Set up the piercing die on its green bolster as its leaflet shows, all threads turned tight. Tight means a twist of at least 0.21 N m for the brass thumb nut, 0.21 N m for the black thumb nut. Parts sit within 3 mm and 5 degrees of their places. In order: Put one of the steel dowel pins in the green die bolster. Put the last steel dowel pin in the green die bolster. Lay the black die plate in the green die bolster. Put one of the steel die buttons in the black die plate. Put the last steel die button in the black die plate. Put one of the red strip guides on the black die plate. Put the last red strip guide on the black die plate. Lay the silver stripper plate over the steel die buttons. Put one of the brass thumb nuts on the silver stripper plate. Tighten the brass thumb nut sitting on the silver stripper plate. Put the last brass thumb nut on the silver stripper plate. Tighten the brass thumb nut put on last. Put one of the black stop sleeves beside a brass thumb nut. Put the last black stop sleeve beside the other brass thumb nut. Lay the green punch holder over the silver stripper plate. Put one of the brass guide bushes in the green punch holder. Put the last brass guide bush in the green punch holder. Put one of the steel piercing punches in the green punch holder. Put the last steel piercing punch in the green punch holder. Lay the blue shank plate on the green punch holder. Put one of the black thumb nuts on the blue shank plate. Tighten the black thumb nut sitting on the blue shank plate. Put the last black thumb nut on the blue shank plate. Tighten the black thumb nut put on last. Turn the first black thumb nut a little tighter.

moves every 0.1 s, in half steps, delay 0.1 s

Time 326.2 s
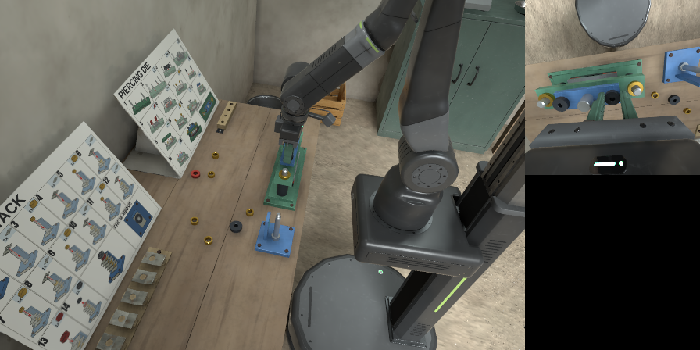C544 R526666437500600500472500404027e570530412

hold
hold
R502498499500522500500
R502498499500546500500
R502498499500556500500
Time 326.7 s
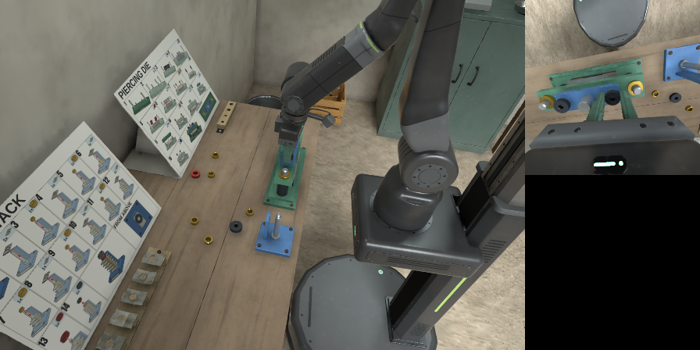C544 R526666437500600500466500406027e570530412

R502498499500556500500
R503498501500556500500
R503498501500556500500
R501498502500556500500
